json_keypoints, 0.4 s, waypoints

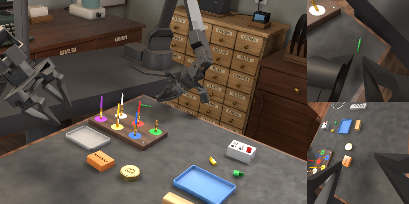R 514 -234 201, 42 49 -77, 62 -77 -15, 66. L 317 264 39, -48 -40 -78, -65 76 1, 19. Camera 1185 -601 597, -65 63 -42, 65 75 10
{"right": {"points": [463.9, -292.2, 293.1, 487.0, -200.6, 207.5, 540.7, -266.5, 194.7]}, "left": {"points": [374.5, 312.7, 132.9, 304.3, 279.0, 39.5, 329.5, 249.5, 39.3]}}

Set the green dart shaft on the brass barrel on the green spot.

{"right": {"points": [463.9, -292.4, 292.9, 487.1, -200.8, 207.4, 540.9, -266.7, 194.6]}, "left": {"points": [347.5, 289.3, 104.1, 276.8, 254.8, 11.4, 302.3, 225.4, 11.1]}}
